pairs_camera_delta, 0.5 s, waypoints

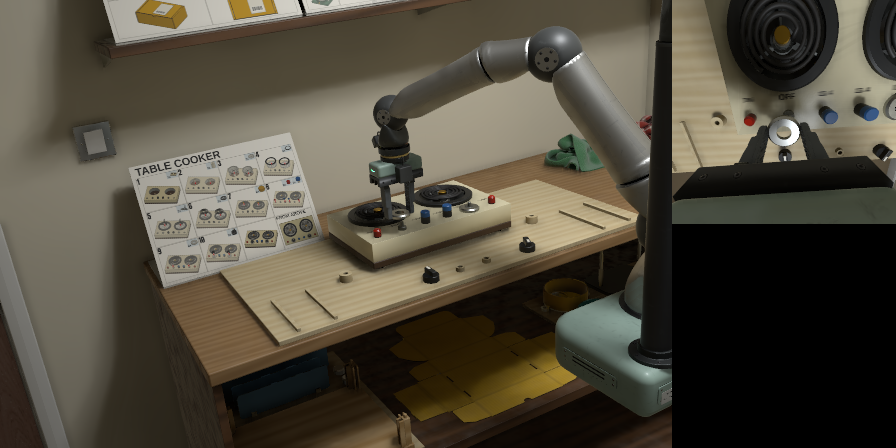R 143 -31 1574, 11 93 36, 90 -25 37, 45. Base. Camera 690, -11 -93 -36

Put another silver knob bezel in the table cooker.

position x=+4 y=-4 z=+9 rotation rx=+0.2 ry=+0.0 rz=-0.2 grip=-10 | base forward=+0 left=+0 turn_left=+0.0
